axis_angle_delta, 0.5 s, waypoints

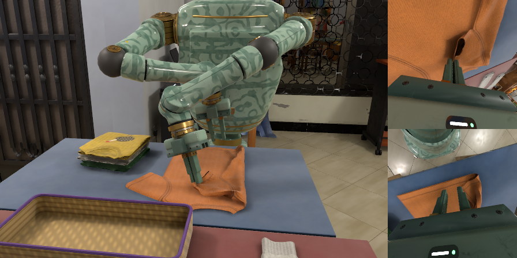R 286 -19 53, 0 20 -98, 1 98 20, 24. L 556 -57 30, 30 32 -90, 33 85 41, 3. Base. Camera 1334 49 437, -94 -13 -32, -14 99 0

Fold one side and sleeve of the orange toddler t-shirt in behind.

right position: 0.0 0.0 0.0
left position: -0.1 -0.5 -0.3; rotation: 0.62 -0.41 -0.66 1.3; gripper: 0.2
